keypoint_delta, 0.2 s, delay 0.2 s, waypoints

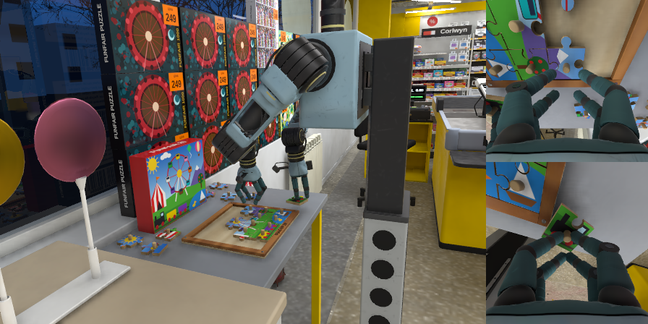R 196 455 1252, 13 99 -1, 7 0 100, 7, tips 19 -11 130, 19 12 131, -19 4 130, -19 -7 130. L 12 463 1257, 6 99 13, -90 0 44, 30, tips 18 24 131, 19 -23 131, -19 -20 131, -19 19 131. Base. Camera 518, -1 25 97, 100 5 0

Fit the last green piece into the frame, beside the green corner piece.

R458490433500501505500501492t500508497i500487495m500488494r500511495 L464490471503500504503500487t500500500i500497500m500497500r500505500 B500500500
